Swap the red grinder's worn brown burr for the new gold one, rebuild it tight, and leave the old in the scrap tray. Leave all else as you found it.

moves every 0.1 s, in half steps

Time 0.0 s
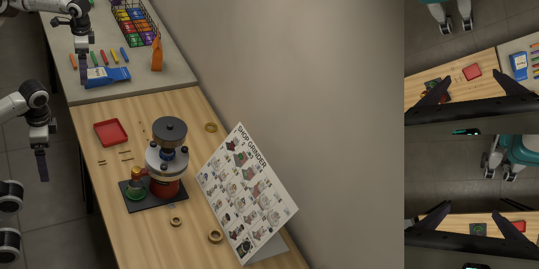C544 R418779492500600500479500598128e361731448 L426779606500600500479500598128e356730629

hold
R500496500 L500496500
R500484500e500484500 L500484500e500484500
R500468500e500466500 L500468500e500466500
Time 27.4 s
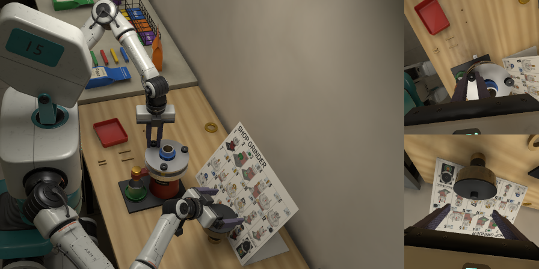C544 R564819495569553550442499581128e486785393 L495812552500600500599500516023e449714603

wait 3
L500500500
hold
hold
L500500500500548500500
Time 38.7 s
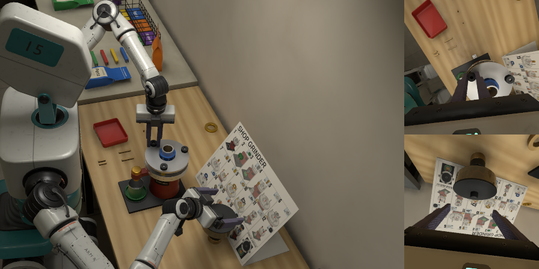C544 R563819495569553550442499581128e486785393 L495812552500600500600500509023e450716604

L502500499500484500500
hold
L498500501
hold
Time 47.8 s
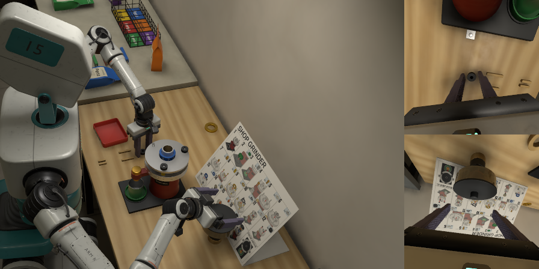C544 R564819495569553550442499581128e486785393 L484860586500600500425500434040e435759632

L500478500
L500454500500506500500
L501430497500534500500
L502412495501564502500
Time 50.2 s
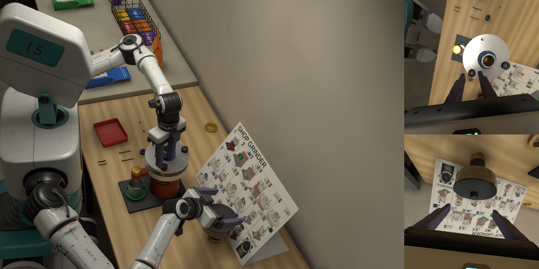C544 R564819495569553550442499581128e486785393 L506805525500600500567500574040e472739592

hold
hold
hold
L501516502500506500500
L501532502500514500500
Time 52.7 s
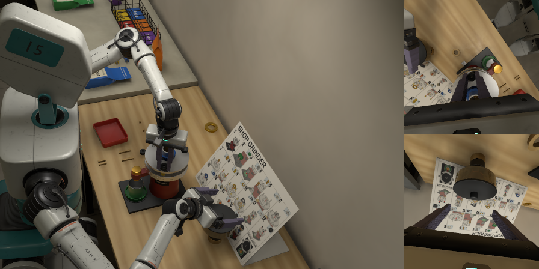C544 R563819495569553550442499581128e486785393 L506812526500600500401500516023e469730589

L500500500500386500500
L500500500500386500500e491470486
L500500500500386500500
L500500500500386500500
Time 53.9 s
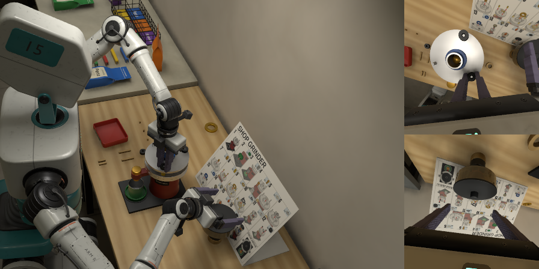C544 R564819495569553550442499581128e486785393 L507812526500600500578500437023e461711576

L500500500500406500500e493488481
L500500500500426500511
L500500500500456500500
L500500500500484500500
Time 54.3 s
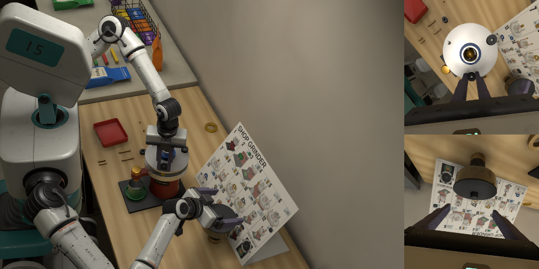C544 R564819495569553550442499581128e486785393 L506812526500600500600500499023e460708572

L500500500500496500500
hold
hold
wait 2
L500500500500550500500
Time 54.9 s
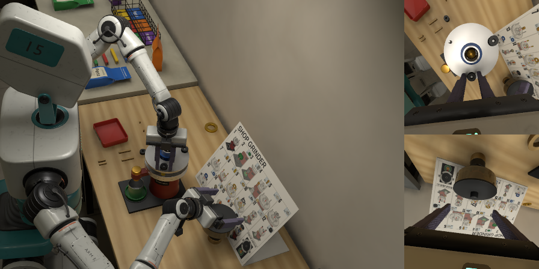C544 R564819495569553550442499581128e486785393 L506812526500600500600500500034e460708572

L500500500500600500500
L501500502500614500500
L500500500500614500500
L501500497500616500500
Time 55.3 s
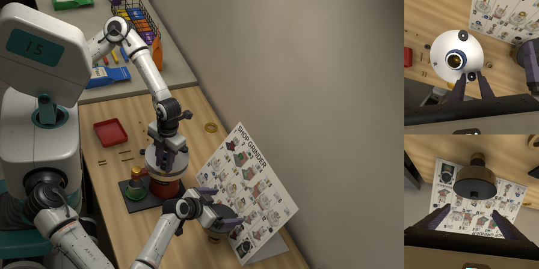C544 R564819495569553550442499581128e486785393 L506812526500600500569500428034e463715580

L502500499500616500500
L501500502500616500500
L500502500500616500500
L499502498500616500500e510526515
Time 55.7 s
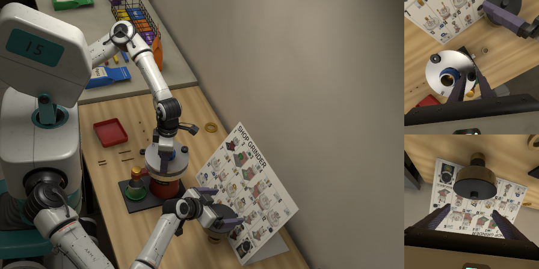C544 R564819495569553550442499581128e486785393 L507812526500600500487500401034e467722586

L500500500500616500500
L500498500500614500500
L500500500500614500500
L500502500500616500500e510524511
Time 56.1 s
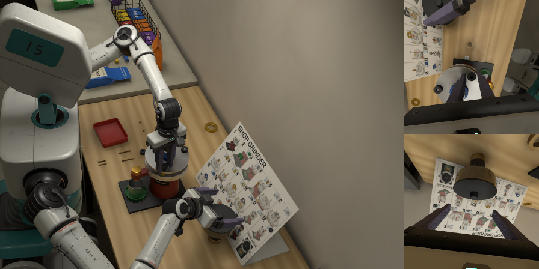C544 R564819495569553550442499581128e486785393 L507812526500600500415500447034e469728589

L500502500500616500500
L500500500500616500500
L500500500501616502500
L500500500501616502500e506520504
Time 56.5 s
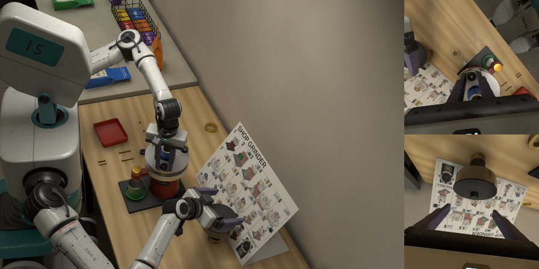C544 R564819495569553550442499581128e486784393 L507812526500600500405500532034e471734591

L500500500500616500500
L498500501500616500500
L500500500500612500500
L499500498500598500500e504514503
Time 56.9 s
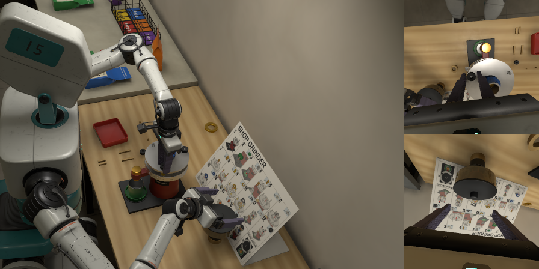C544 R564819495569553550442499581128e486785393 L507812526500600500464500593034e472739592

L500500500500576500466
L500500500500542500500
hold
L500500500500502500500
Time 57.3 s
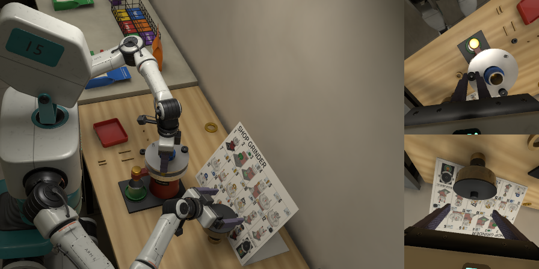C544 R564819495569553550442499581128e486785393 L507812526500600500500500600023e472740593

hold
hold
L500500500500492500500
L500500500500450500500
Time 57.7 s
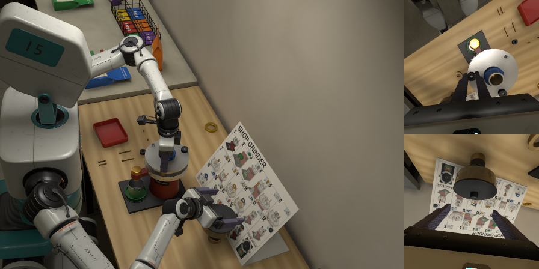C544 R564819495569553550442499581128e486785393 L507812526500600500493500600023e472740593

L500500500500406500500e497480493
L500500500500388500500
L500500500500386500500
L500500500500384500500e496478491
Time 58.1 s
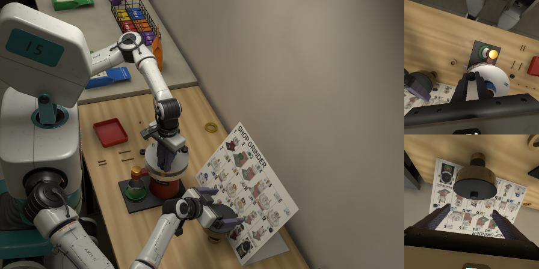C544 R564819495569553550442499581128e486785393 L507812526500600500421500561023e471736592

L500500500500384500500
L500500500500384500500
L500500500500384500500e493474490
L500500500500384500500
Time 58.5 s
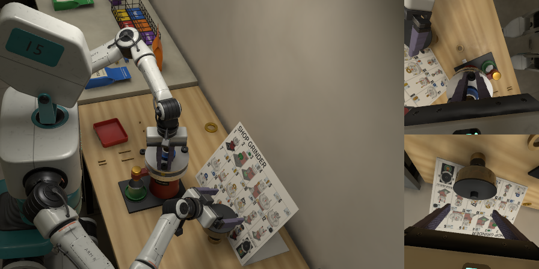C544 R564819495569553550442499581128e486785393 L506812526500600500403500477023e470731590

L500500500500386500500
L502500499500386500500e491472486
L502500499500384500500
L502500499500384500500
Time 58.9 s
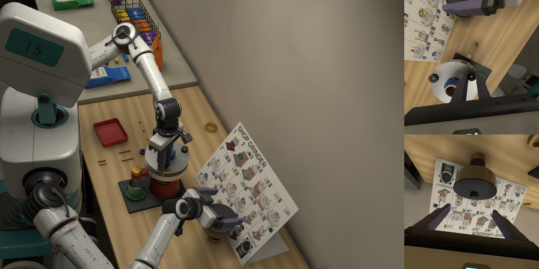C544 R563819495569553550442499581128e486785393 L506812526500600500456500410023e468725587

L502500499500384500500e487470482
L502500499500384500500
L502500499500384500500
L502500499500384500500
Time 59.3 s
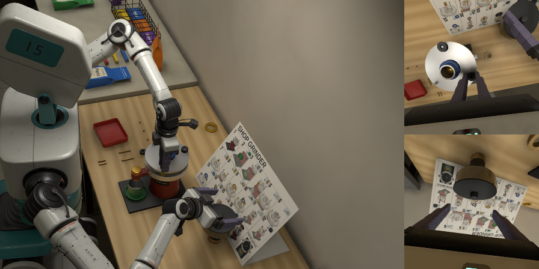C544 R563819495569553550442499581128e486785393 L506812526500600500542500409023e465719583

L500500500500384500500
L501500502500386500500e483464470
L501500502500388500500
L501500502500404500500
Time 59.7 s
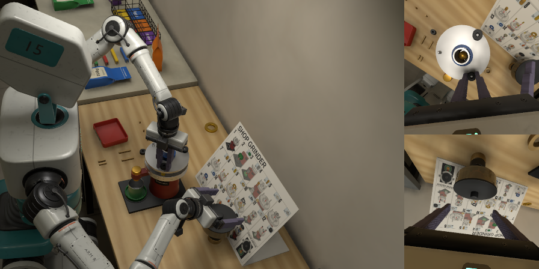C544 R564819495569553550442499581128e486784393 L506811526500600500593500463023e462712577

L501500502502424499511
L501500502502456499500
L501500502500484500500
L501500502500496500500
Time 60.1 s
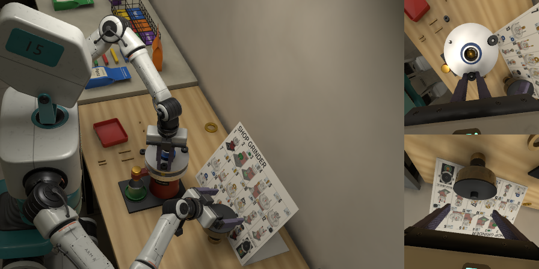C544 R564819495569553550442499581128e486785393 L506811526500600500600500500024e460709573

hold
hold
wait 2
L499500498500550500500
L499500498500598500500
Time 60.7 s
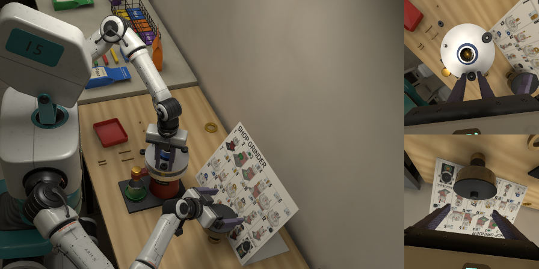C544 R563819495569553550442499581128e486785393 L506811526500600500597500474034e461710575

L500502500500614500500
L501500502500616500500
L500500500500616500500
L500500500500616500500
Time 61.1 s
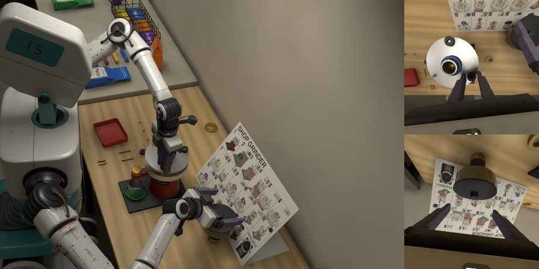C544 R564819495569553550442499581128e486785393 L507811526500600500541500409034e465717582

L500500500500616500500e510528522
L500500500500616500500
L500500500500616500500
L500500500500616500500
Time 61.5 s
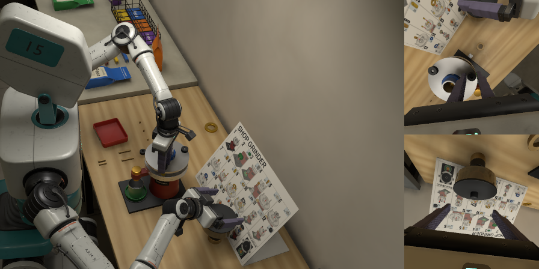C544 R564819495569553550442499581128e486785393 L507811526500600500455500410034e467724587

L500502500500614500500e509524514
L500502500500614500500
L500500500500616500500
L500500500500616500500
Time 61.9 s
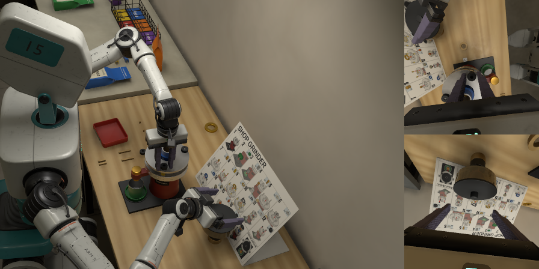C544 R564819495569553550442499581128e486785393 L507812526500600500406500467034e469730590

L500500500501616502500e507522505
L500500500501616502500
L499500498500616500500
L500500500500616500500e505520506
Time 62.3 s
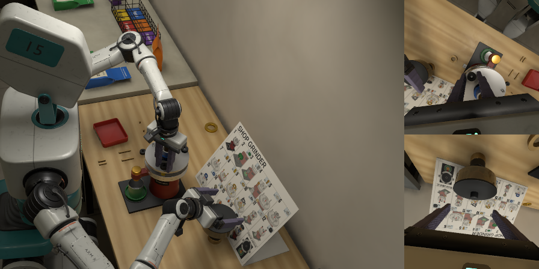C544 R564819495569553550442499581128e486785393 L506812526500600500421500562034e471736591

L500500500500616500500
L500500500500612500500
L500500500500598500500
L500500500501576502466e504508498
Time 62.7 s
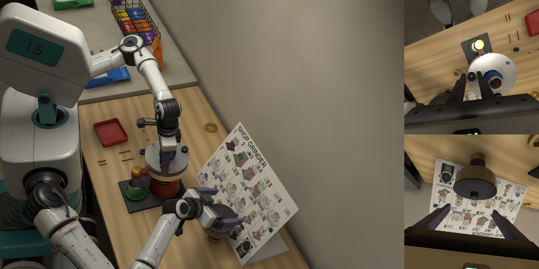C544 R564819495569553550442499581128e486785393 L507811526500600500488500599034e472740593

L500500500500542500500
L500500500500514500500
hold
hold
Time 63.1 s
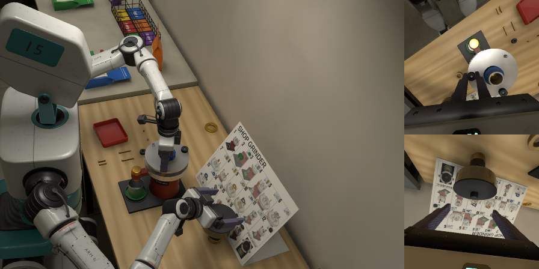C544 R564819495569553550442499581128e486785393 L507811526500600500500500600023e472740593

hold
L500502500500492500500
L500502500500450500500
L500502500500406500500
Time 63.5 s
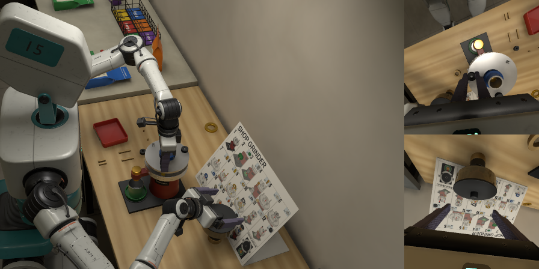C544 R563819495569553550442499581128e486785393 L507811526500600500474500597023e472740593

L500500500500388500500e495478494
L500500500500386500500
L500500500500384500500
L500500500500384500500e496476491
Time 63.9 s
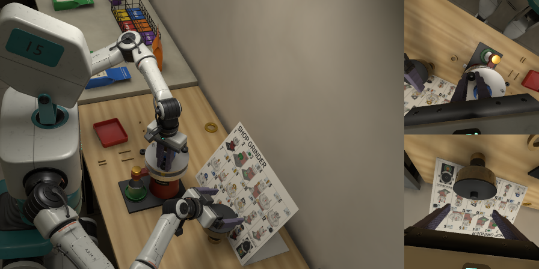C544 R563819495569553550442499581128e486785393 L507811526500600500409500542023e471735592

L500500500500384500500
L500500500500384500500
L500500500500384500500e492474488
L500502500500384500500
